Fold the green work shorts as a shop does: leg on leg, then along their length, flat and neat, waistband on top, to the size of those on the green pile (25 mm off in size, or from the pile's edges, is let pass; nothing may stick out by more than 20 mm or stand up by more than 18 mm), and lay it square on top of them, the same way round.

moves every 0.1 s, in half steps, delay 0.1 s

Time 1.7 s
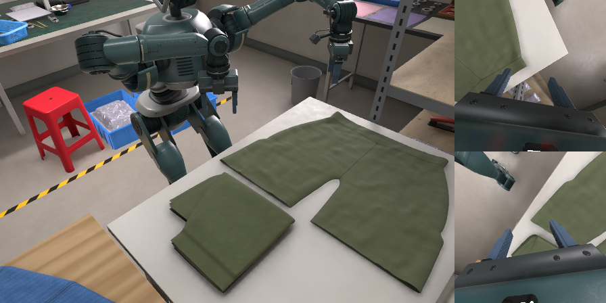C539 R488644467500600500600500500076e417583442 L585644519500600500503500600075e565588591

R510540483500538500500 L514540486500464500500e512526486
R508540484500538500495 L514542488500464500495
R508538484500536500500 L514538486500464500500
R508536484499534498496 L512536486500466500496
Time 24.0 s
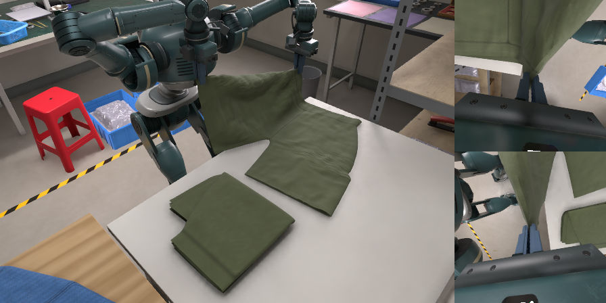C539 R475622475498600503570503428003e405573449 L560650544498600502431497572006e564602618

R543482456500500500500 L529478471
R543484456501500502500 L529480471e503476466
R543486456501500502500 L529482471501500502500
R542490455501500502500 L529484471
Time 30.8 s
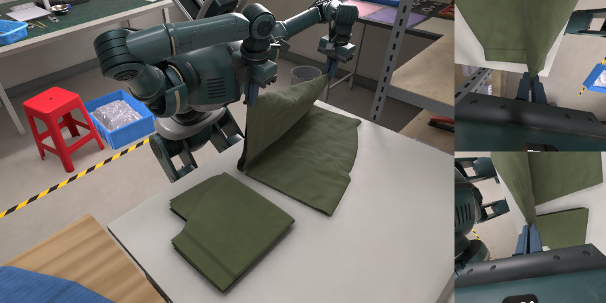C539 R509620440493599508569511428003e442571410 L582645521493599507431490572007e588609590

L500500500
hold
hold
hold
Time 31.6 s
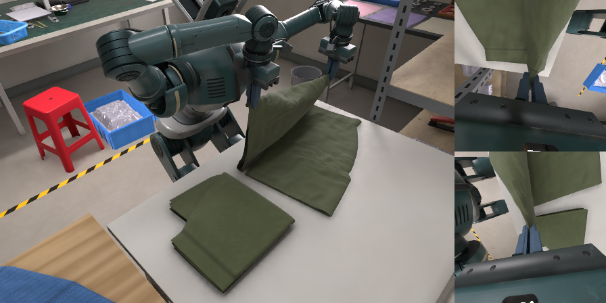C539 R511621439493599508569511429003e443571410 L583645521493599508431490572007e588609589

R523512482501500502500 L512506493502500499500
R524514484501500502500 L514508492504500498500
R527516480503498501500 L513508490
R528520480503498501500 L515508489503498501500
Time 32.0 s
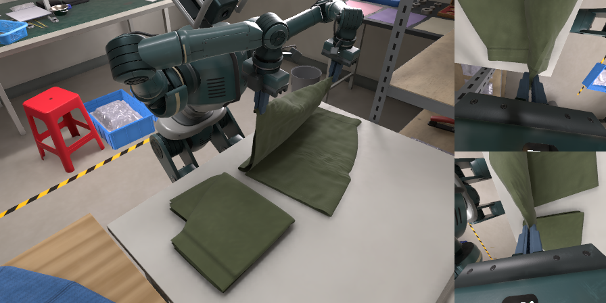C539 R516623435491599510570513429003e448573409 L586647519493599510431488571007e589608587

R530522479503498503500 L516510491503498501500
R532522478 L516512491502498499500
R533524475503498501500e530510499 L515514489504498498500
R533526475503498501500 L515514489
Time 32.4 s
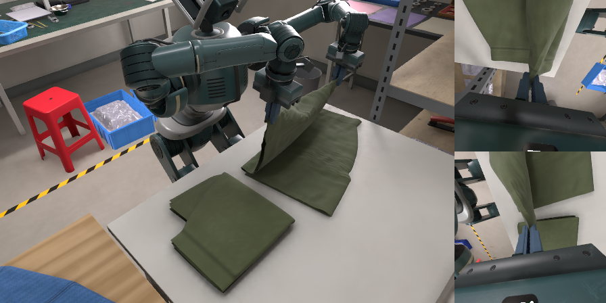C539 R523628430490599512570516431003e454576407 L589649517493599511430487570007e591607585

R535528475 L517516489504498500500
R537530474501498502500 L518516491
R536532472503498503500 L518516491502498499500
R537534474503498503500 L518518491504498498500
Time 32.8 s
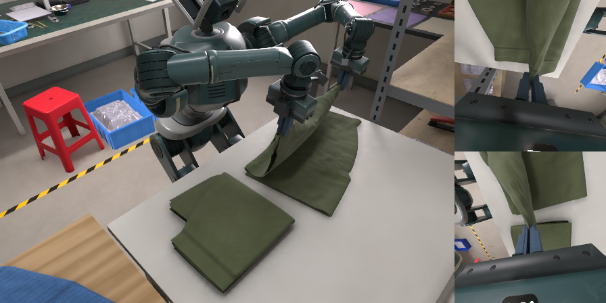C539 R530634425488598513571518432003e461579407 L592652514493599514429485569007e592606581

R535534475503498501500 L517520489
R535536475503498501500 L515522489503498501500
R535538475503498501500 L516522491504498500500
R535540475502498504500 L516522491
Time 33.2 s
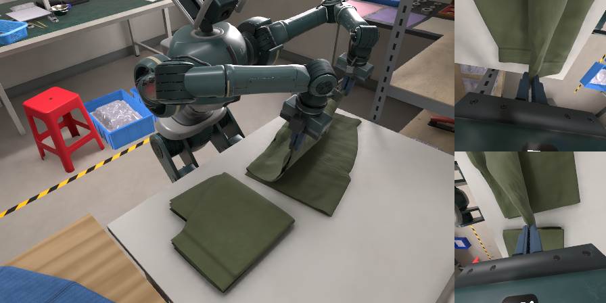C539 R538642419486598516572521434003e469585406 L596657512492598517428483567007e593605578

R533540475502498504500 L514522492502498499500
R530540479503498501500 L514522492504498498500
R528540480503498501500e534526508 L514522492504498500500e506492482
R528540480e534526510 L512524493
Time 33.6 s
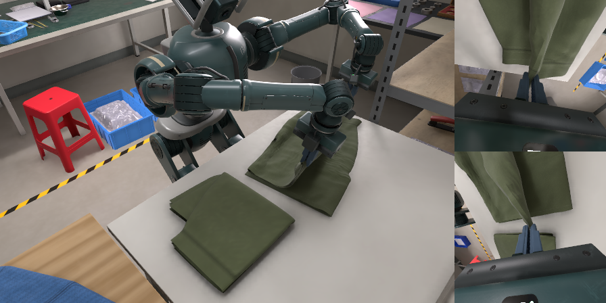C539 R545651414484597517572524435003e478592407 L599662510493598519427482566007e595605575

R527540480503500501500e534528510 L511524495502500499500
R523540482503498501500e532530509 L511524495504498498500
R522540485503498501500 L510522494504498500500
R520540485501498502500 L508522494
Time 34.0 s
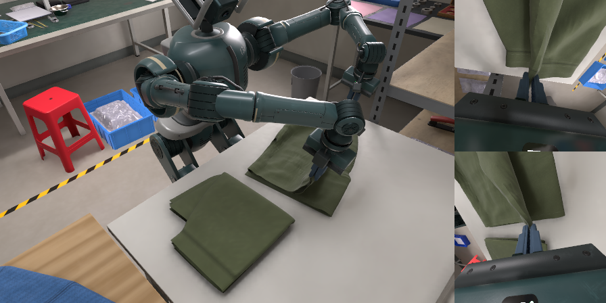C539 R550659410482597519573526437003e485598409 L602667509492597521426480564007e596605571

R518538486501498502500 L507522497502498499500
R515536489503498501500 L506522498502498499500
R513536490503500501500 L505520496504498500500
R511534491501500502500 L505520496
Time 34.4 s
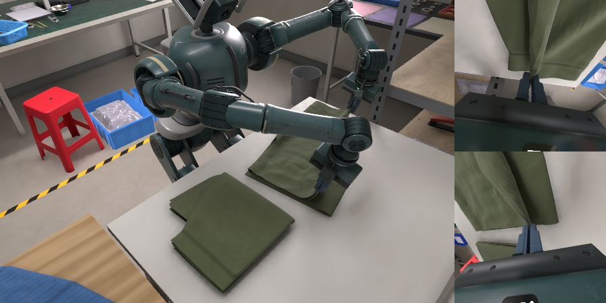C539 R554668408481596521573528438003e491605411 L603672508492597523425479563007e597605569

R510532494501498502500 L506518498
R508528494 L504516498502500499500
R507526495503498501500 L504516498
R505522496 L502514499
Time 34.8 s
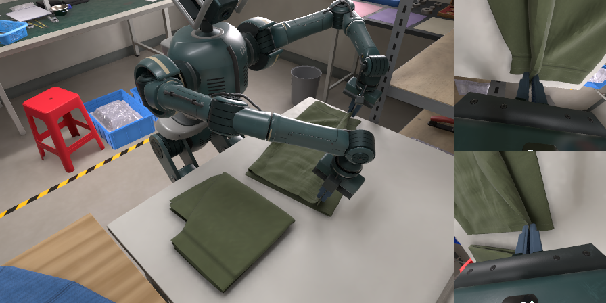C539 R556674406479595521573530439003e495611413 L604676507492596525425477562007e598606566

R502514499
hold
R500500500 L500500500
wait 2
R499500498 L499500498499498503500
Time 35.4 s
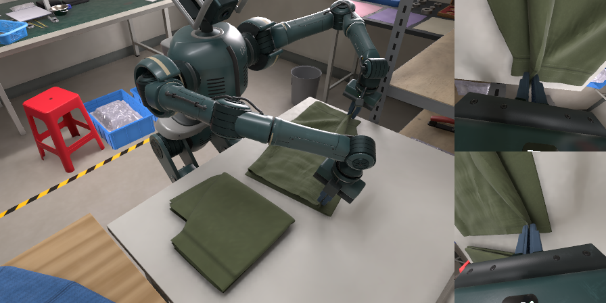C539 R556677406479595522573530439003e496614414 L604677507492596525425478562007e598607566

R498500496 L498500496
R498502494 L498500494498500505500
R495502493 L496500495496500506500
R495502493 L496502495496500506500
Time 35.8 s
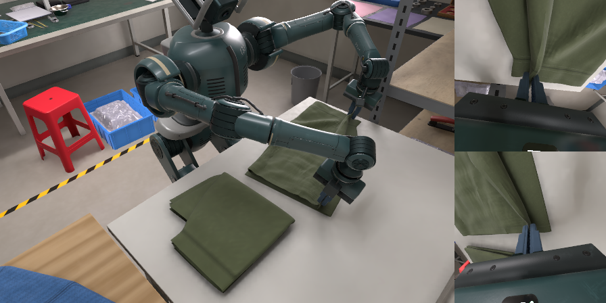C539 R556677405479595522573530439003e496614414 L604677507490596524425477562007e598607565

R496500495 L497502497495500504500
R498500496 L499500498
hold
hold
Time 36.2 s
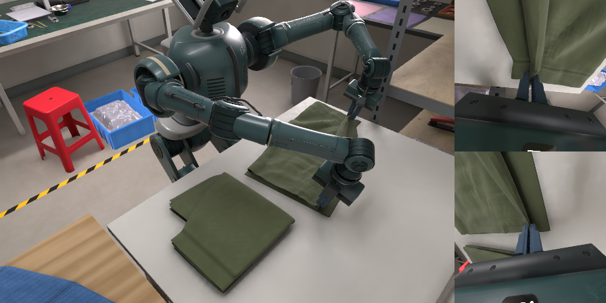C539 R555677404479595522573530439003e496614414 L603677506487597521426476563007e598608566

hold
hold
R500500500500500500512 L500500500500500500508
hold
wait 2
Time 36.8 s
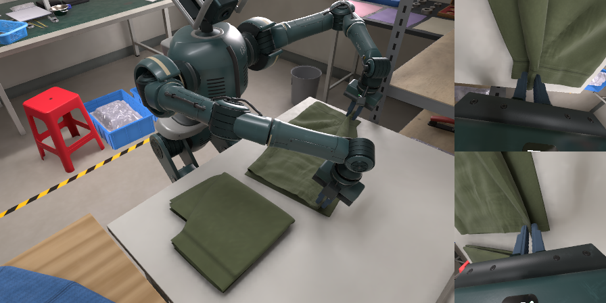C539 R555677404479595522573530439013e496614414 L603677506487597521426476563015e598608566

R500500500500500500515 L500500500500500500515
hold
hold
hold
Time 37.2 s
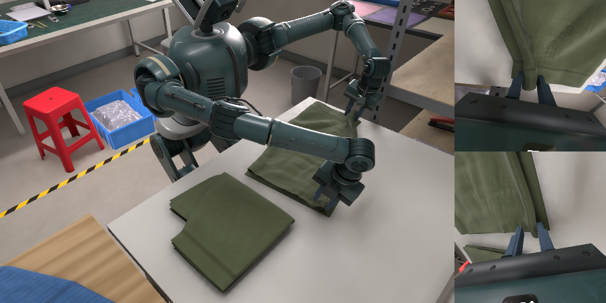C539 R555677404479595522573530439030e496614414 L603677506487597521426476563030e598608566

R500500500500500500515 L500500500500500500515
R500498500
R500496500500500500522 L500498500500500500521
R500496500 L500496500
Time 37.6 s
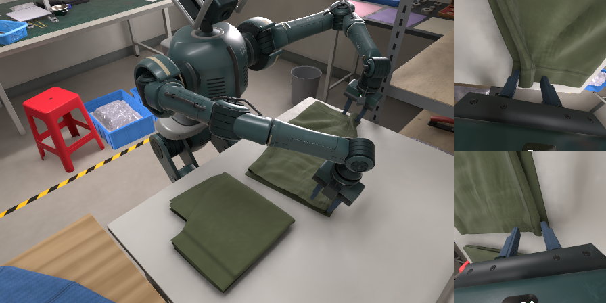C539 R555677404479595522573530439045e496614414 L603677506487597521426476563045e598608566

R500496500500500500517 L500494500500500500516
R500494500 L500494500
R500490500500500500506 L497492499500500500507
R498488501 L496488500
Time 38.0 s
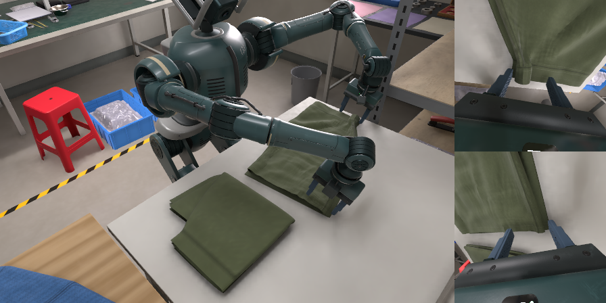C539 R555676404479595522573530439071e496614414 L603676506487597521426476563069e598607566

R499484503 L493482499
R499478503 L492476497
R497470503 L492470497e497482497
R497464503 L490464498
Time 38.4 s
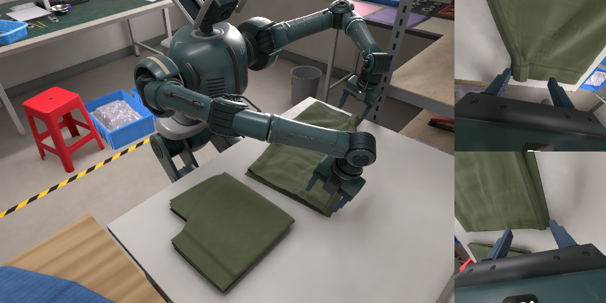C539 R555672404479595522573530439075e495611413 L602672505487597521426476563075e598606567

R497458503 L488458498
R497456503 L488456496
R499456503 L488458496
R497458503 L488460496
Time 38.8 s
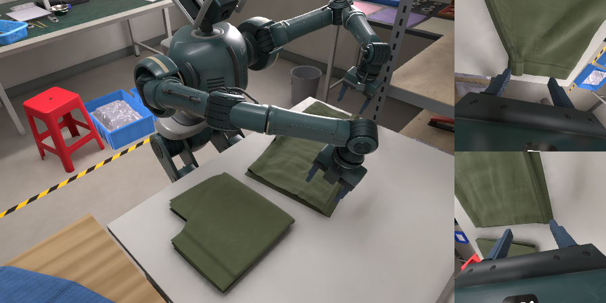C539 R555664405479595522573530439075e494607413 L600664505487597521426477563075e597603567

R497466503 L490466498
R498472501 L493472499
R500482500 L496482500
L497492499
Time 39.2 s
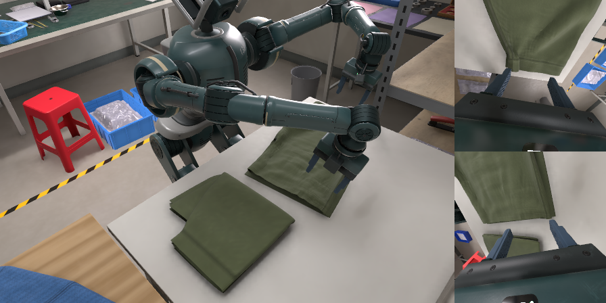C539 R554656406479595522573530439075e493603414 L598656504487597521426476563075e596601567

hold
R500500500
L500500500
R502502504500496500500 L495502498500496500500
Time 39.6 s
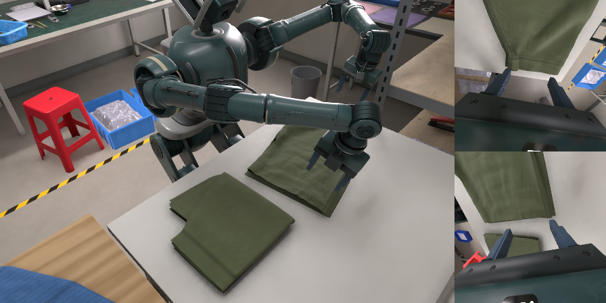C539 R554655406479595522573530439075e493603414 L597655504487597521426476563075e596600567

R506504508502490499500 L487504495499488498500
R510506513501484497500 L478504489497484497500
R511506517500482496500 L476506488497480497500
R512506519502478495500 L473506487496478495500
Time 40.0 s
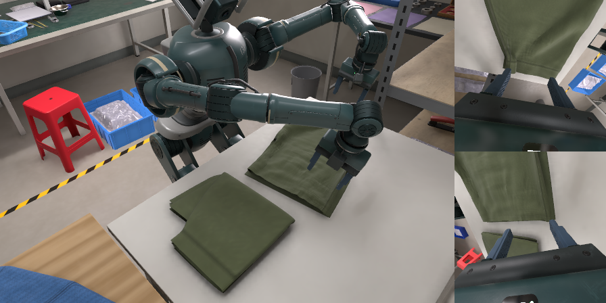C539 R556656408478595521579530446075e494603415 L594656503487597519420478556075e596600567

R515506520502476495500 L470508484494476496500
R515508522502476495497 L467508483494474496497e497492503
R516508524502474495500 L463510485496472495500
R517510525503472492500 L463508483495470493500
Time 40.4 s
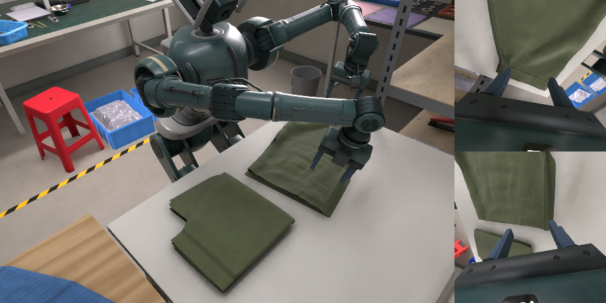C539 R559657412479596519588527461072e496604417 L587658500487598513410483541072e596600568

R518510527503470492500 L462510481493470494500
R518510527502468495500 L459510480493468494500
R520510527501468493500 L459510480493466494500
R520512528503468492500 L457510481493466494500
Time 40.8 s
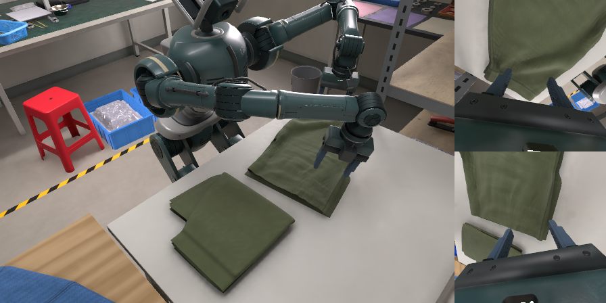C539 R562660418479597516596524483072e499605419 L579660495489599506403489520072e596599567

R520510528503468492500 L457510481493466494500
R521510530503466492497e515500520 L457510481493466494497e499482481
R521510530503466492500 L457510479493464494500e497478477
R520510528503466492500 L459510478492464492500e497478473
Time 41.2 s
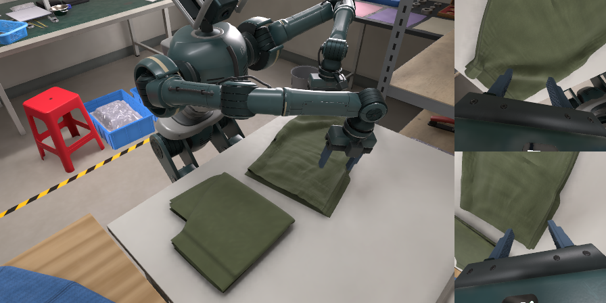C539 R567662424481597513598518507069e502606423 L570662491494600498400494495069e596596563

R520510528503466492500 L457510481493464494500e498480468
R523510529503466492500 L457510481493466494500e496476465
R520512528501468493500 L459510480493466494500
R520512528501468493500 L462510481493466494500
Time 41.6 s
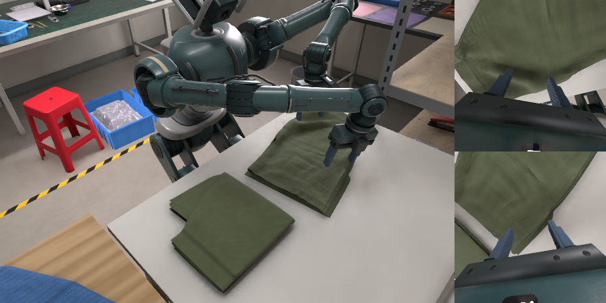C539 R572664430484598511594512532069e505607427 L561664487500600492405498470069e595591556

R520510527504470494500 L462508481493468494500
R520508527504470494497 L463508483493468494497
R519508525501472493497 L463508483493470494497
R517510525501472493500 L465508484493472494500
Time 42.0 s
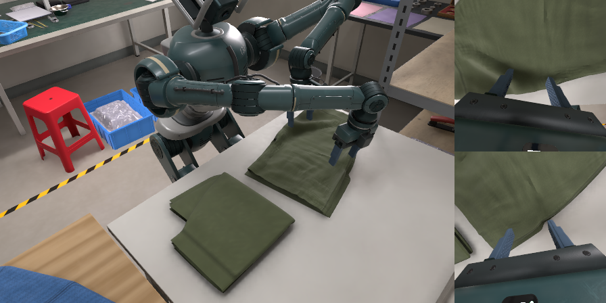C539 R576666436486599509585507553066e508609431 L552666483507599488415500448066e593586546

R516510524502474495500 L468508485494472496500
R515508522502476495500 L471508486497474497500e477476449
R515506520502478495500 L473506487496476495500
R513506516502480495500 L476506490496478495500
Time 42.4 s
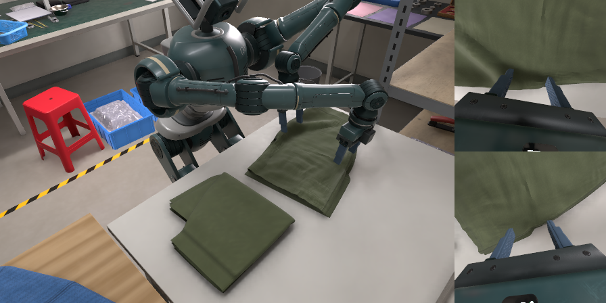C539 R579668441488599508573503568066e510611434 L546668480513598487427500432066e588581534

R511506515502482495500 L477506492497482497500
R507504512501488497500 L484504493497486499500
hold
hold
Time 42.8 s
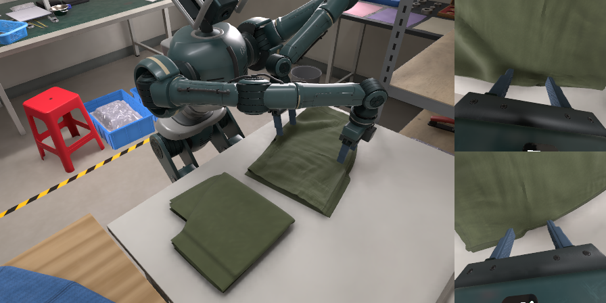C539 R581669444490599508565500576066e511612436 L541669478517598486435500424066e584578526

R500500500500500500500 L500500500
hold
R500502500 L498502501
R499506503500498500500 L497506499
R496510506 L497510499
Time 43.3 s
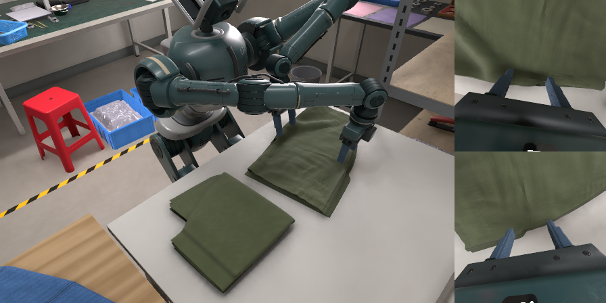C539 R581669444490599508565500576066e511612437 L541669478517598486435500424066e584578525

R493510505499498498500 L497510499499498498500
R495510504499498498500 L496510500
R497508503 L497510499
R499510503 L500512500
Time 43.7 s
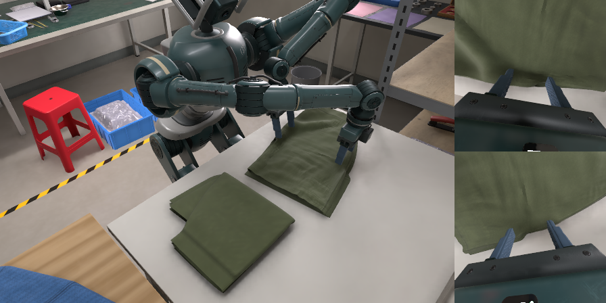C539 R580671445491599507564500577066e510612434 L541671478518597486436500423066e583578523

R500512500 L500512500
R500512500 L500512500
R500512500 L500512500
R500512500 L500512500
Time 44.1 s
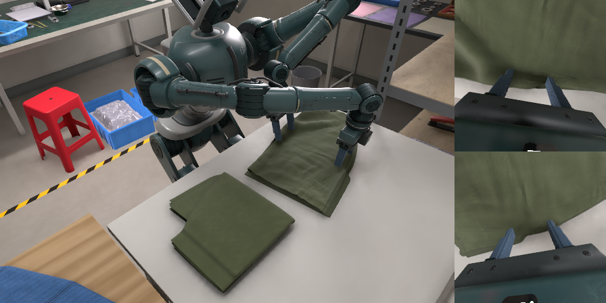C539 R580674445491599507564500577066e510613434 L541674478517597486436500423066e583580521

R500512500 L500510500
R500510500 L500510500
R501512502 L500512500
R500512500 L500512500
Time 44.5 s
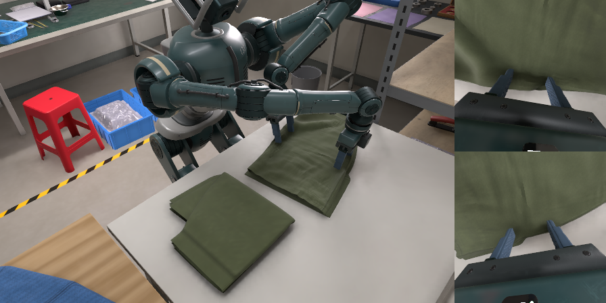C539 R580676445491599507564500577066e510614434 L541676478518597486436500423066e583581519

R500510500 L500510500
R500508500 L500508500
R500510500 L500508500
R500510500 L500510500
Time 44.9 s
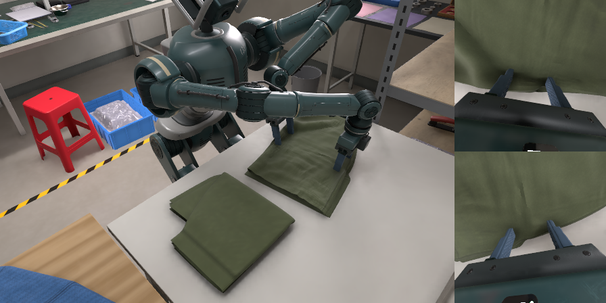C539 R580678445491599507564500577066e511615434 L541678478518597486436500423066e584582518

R500508500 L500510500
R500508500 L500510500
R500508500 L500508500e497498493
R500508500 L500508500
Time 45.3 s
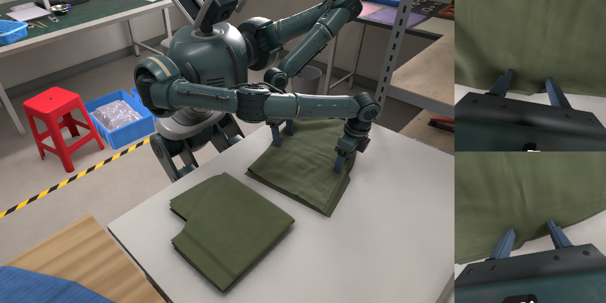C539 R580680445491599507564500577066e511616434 L541680478517597486436500423066e584583517

R500508500 L500508500
R500500500 L500500500
hold
hold
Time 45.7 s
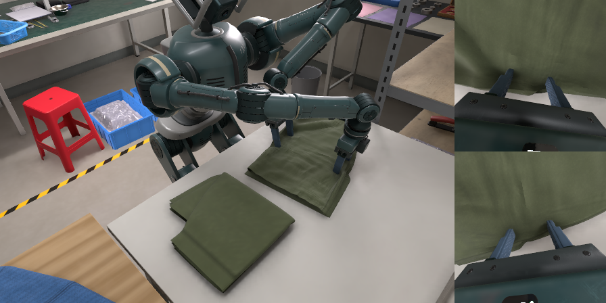C539 R580681445491599507564500577066e511617434 L540680478518597486436500423066e583583516

R500500500
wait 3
R500502500 L502502499
R500506500
R500508500 L502504499
hold
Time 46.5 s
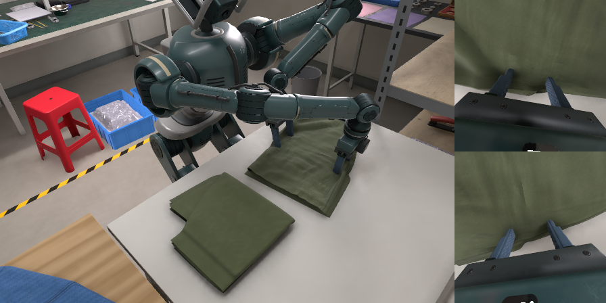C539 R580681445491599507564500577066e511617434 L541681478518597486436500423066e583583516

R498508501
L502504499
hold
R500506500503500501496 L502506499500500500496
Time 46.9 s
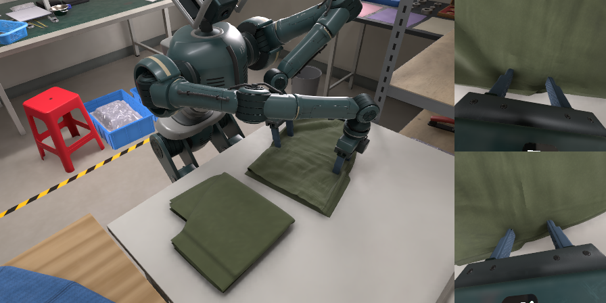C539 R580681445491599507564500577066e511617434 L541681478518597486436500423066e583583516

hold
R500508500 L502504499
L502504499500500500497
hold
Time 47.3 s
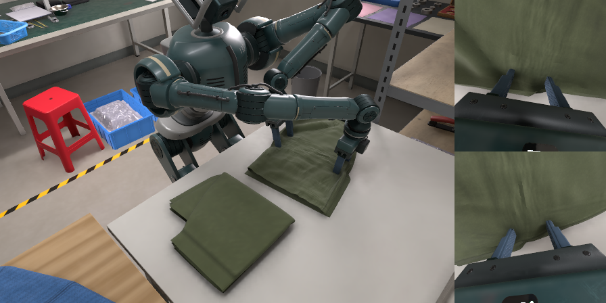C539 R580681445491599508564500577063e511617434 L541681478518597486436500423060e583583516

hold
R501508502500500500496 L500506500500500500497
hold
R501506502500498500497
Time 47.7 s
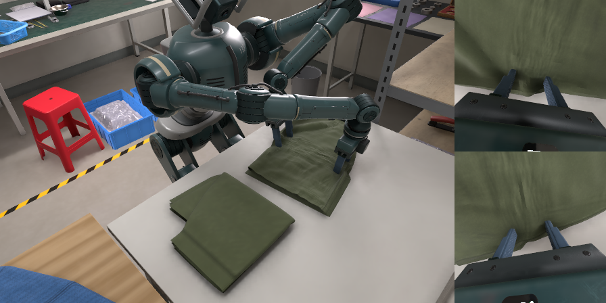C539 R580681445491599507564500577059e511617434 L541681478518597486436500423057e583583516

hold
R498508501500500500497 L502504499501500502497
hold
L502506499500500500497
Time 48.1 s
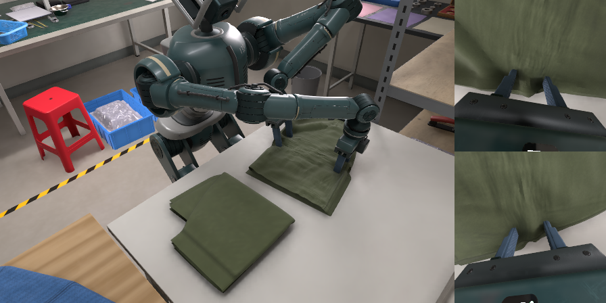C539 R580681445491599507564500577053e511617434 L541681477517597486436500423054e583583516

R500508500503500501500
R500506500503500501497 L500504500500500500497
hold
R501508502500500500497
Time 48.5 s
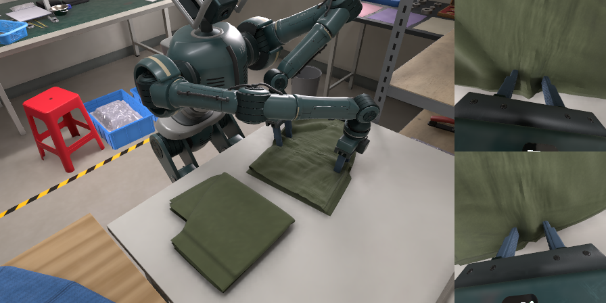C539 R580681445491599508564500577051e511617434 L541681477518597486436500423049e583583516

hold
R501508502500500500497 L500506500500500500496
hold
R500508500501500502496 L501506502500500500496
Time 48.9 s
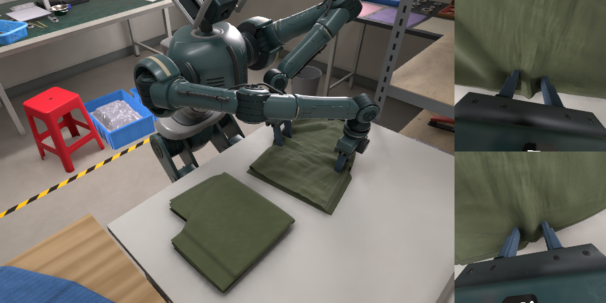C539 R580681445491599507564500577045e511617434 L541681477518597486436501423045e583583516

hold
R498508501502500499496 L503506501501500502495
hold
R501508502501500502495 L500506500500500500496
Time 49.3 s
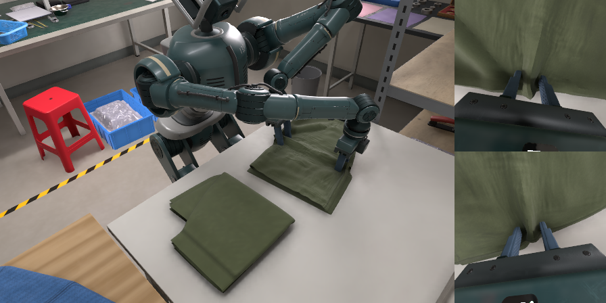C539 R580681445492599508564499577038e511617434 L541681478518597486436500423037e583583516

hold
R501506502500498500496 L500504500500500500495
R500508500
R500508500500500500497 L502506499
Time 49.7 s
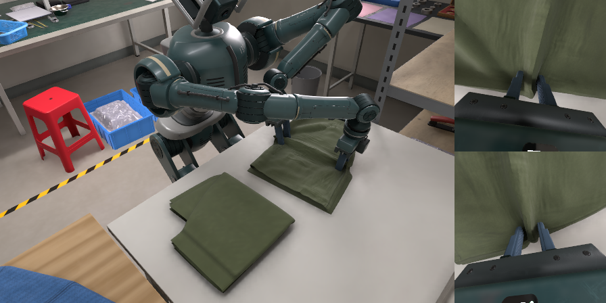C539 R580681445491599507563500577030e511617434 L541681478518597486436501423029e583583516

hold
R500508500501500502497 L500506500501500502496
hold
L500506500500500500497
